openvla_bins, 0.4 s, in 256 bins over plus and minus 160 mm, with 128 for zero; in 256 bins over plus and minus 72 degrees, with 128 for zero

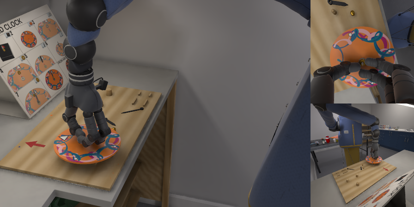R -189 100 977, -4 88 48, 76 34 -55, 2, tips 0 -16 159, 15 15 161, -15 2 156. Base. Camera 631, 3 -87 -49

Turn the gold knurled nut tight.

127 127 129 127 155 142 0 128 128 128 128 128 128 128 128 128 128 128 128
